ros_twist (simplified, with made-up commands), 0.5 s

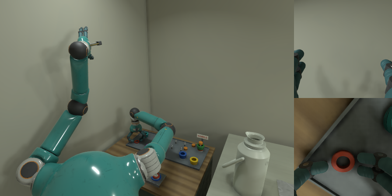R 627 -208 12, 0 0 -100, 12 -99 0, 43, tips 0 -31 130, 12 29 131, -12 29 131. L 462 9 731, 100 2 8, 8 -12 -99, 126, tips 0 75 145, 12 -74 147, -12 -74 147. Base. Camera -547 -184 756, 94 -9 -33, -11 -99 -5

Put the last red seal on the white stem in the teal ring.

right_twist: {linear: {x: 0.000, y: 0.000, z: -0.010}, angular: {x: 0.00, y: 0.00, z: 0.00}}
right_gripper: {position: 0.029}
right_thumb: {thumb_x: 0.000, thumb_y: 0.003, thumb_z: 0.000}
right_index: {index_x: 0.000, index_y: -0.014, index_z: 0.000}
right_middle: {middle_x: 0.000, middle_y: -0.014, middle_z: 0.000}
left_twist: {linear: {x: 0.000, y: 0.000, z: 0.000}, angular: {x: 0.00, y: 0.00, z: 0.00}}
left_gripper: {position: 0.126}
left_thumb: {thumb_x: 0.000, thumb_y: 0.000, thumb_z: 0.000}
left_index: {index_x: 0.000, index_y: 0.000, index_z: 0.000}
left_middle: {middle_x: 0.000, middle_y: 0.000, middle_z: 0.000}
cmd_vel: {linear: {x: 0.000, y: 0.000}, angular: {z: 0.000}}
